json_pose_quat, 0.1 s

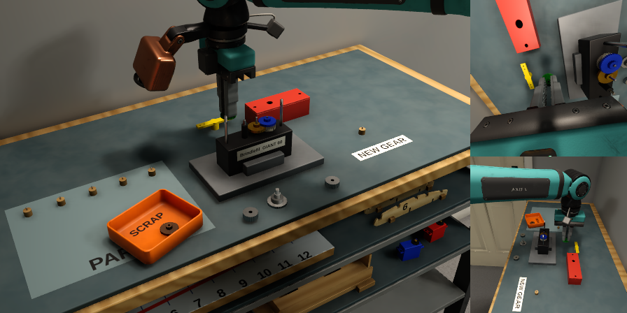R 730 411 78, 0 0 -100, -100 -4 0, 10. Camera 6 755 520, 74 -36 -56, -45 -89 -2
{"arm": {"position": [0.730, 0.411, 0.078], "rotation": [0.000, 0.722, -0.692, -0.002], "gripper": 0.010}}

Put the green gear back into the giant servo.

{"arm": {"position": [0.690, 0.410, 0.123], "gripper": 0.000}}
